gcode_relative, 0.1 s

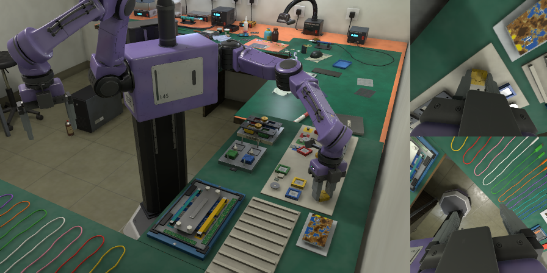R 365 -459 1090, 0 0 -100, 0 -100 0, 94. L 671 221 821, 0 0 -100, -23 -97 0, 33. Base. Camera 1260 -489 1563, -75 40 -53, 47 88 -1

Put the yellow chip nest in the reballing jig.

T2 G91 G1 X-7.9 Y-1.6 Z8.1 A0.1 B0.0 C-1.5 S29.4
